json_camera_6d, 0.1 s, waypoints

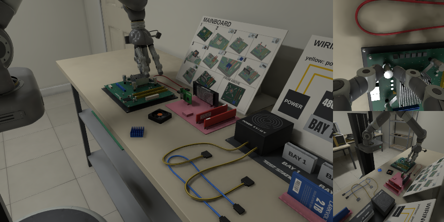R -99 -180 1130, 10 94 33, 45 26 -86, 12, tips 0 -20 176, 30 106 170, 0 16 178, -30 107 170. Camera 434, -2 -88 -47
{"arm": {"position": [-0.099, -0.180, 1.130], "rotation": [0.887, -0.238, 0.396, 0.450, 0.256, -0.855], "gripper": 0.012, "thumb": [0.000, -0.020, 0.176], "index": [0.030, 0.106, 0.170], "middle": [0.000, 0.016, 0.178], "ring": [-0.030, 0.107, 0.170]}}

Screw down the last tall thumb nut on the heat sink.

{"arm": {"position": [-0.099, -0.180, 1.130], "rotation": [0.730, -0.342, 0.592, 0.668, 0.175, -0.723], "gripper": 0.016, "thumb": [0.000, -0.023, 0.176], "index": [0.030, 0.111, 0.168], "middle": [0.000, 0.018, 0.178], "ring": [-0.030, 0.111, 0.167]}}
